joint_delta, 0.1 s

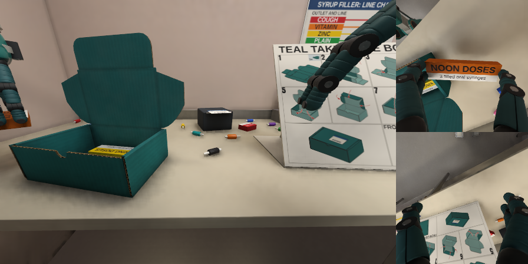R joints 125 66 -87 127 103 -78 -3, 389 -111 147, 13 1 -99, 1 100 1, 126, tips 0 -83 141, 12 82 142, -12 81 142. L joints 63 131 -60 121 -65 69 82, 299 495 114, -1 1 -100, 29 96 0, 126, tips 0 78 144, 12 -73 146, -12 -73 146. Torso joints 440. Base. Head 22 19. Camera 191 35 162, 88 35 -32, 37 -93 0

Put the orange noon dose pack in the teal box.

Rt500499500i500500500m500499500 L489506539563498493692493t500482506i500513504m500513504 E499500
